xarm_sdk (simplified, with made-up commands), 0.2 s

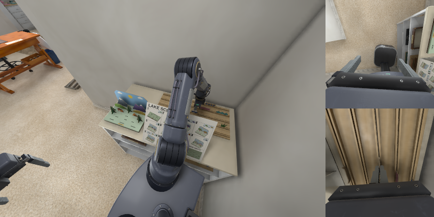R 78 -674 893, 0 0 -100, 22 -98 0, 2. L 420 150 1153, 0 0 -100, 0 -100 0, 110. Base. Head -58 52. Camera 12 -66 1589, 33 -52 -79, -85 -53 0
right.set_servo_cartesian([77.9, -674.2, 893.3, -179.9, -0.1, 12.6])
right.set_gripper_position(16)
left.set_servo_cartesian([420.2, 149.6, 1152.7, -179.9, 0.1, 0.0])
left.set_gripper_position(850)
base.move(0.0, 0.0, 0.0)
head.move(-57.9, 51.7)

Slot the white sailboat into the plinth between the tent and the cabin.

right.set_servo_cartesian([78.2, -674.3, 897.3, -179.9, -0.1, 12.5])
right.set_gripper_position(0)
left.set_servo_cartesian([420.2, 149.4, 1152.8, -179.9, 0.1, 0.0])
